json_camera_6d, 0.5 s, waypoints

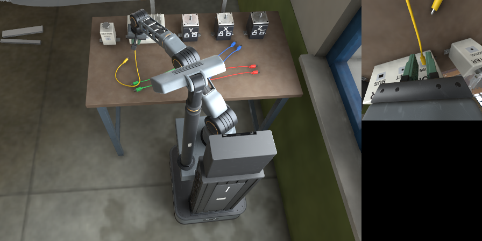R -239 -425 1591, -23 29 93, -97 -3 -24, 20. Base. Camera 2163, 3 -45 -89
{"arm": {"position": [-0.239, -0.425, 1.591], "rotation": [0.045, 0.955, -0.292, -0.971, -0.027, -0.238], "gripper": 0.020}, "base": [0.000, 0.000, 0.000]}

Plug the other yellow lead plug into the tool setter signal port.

{"arm": {"position": [-0.278, -0.368, 1.527], "rotation": [-0.287, 0.917, -0.276, -0.957, -0.287, 0.045], "gripper": 0.034}, "base": [0.000, 0.000, 0.001]}
